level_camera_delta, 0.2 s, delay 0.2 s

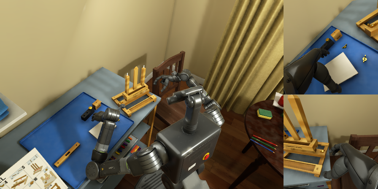R 202 1040 1099, -51 80 -31, -54 -2 84, 70, tips 15 4 125, 24 89 126, 6 89 125, -10 40 66, -21 39 60. L -169 1073 767, 0 100 0, 75 0 -66, 96, tips 15 20 119, 21 -113 120, 4 -114 121, -13 -114 118, -27 -106 101. Base. Camera 1137, 5 72 70, 100 -7 0

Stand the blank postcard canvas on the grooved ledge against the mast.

R514516468511490485500t500500500i500500500m500500500r500500499l500500500 L500478499500500500500t500500500i500500500m500500500r500500500l499496497 B500500500
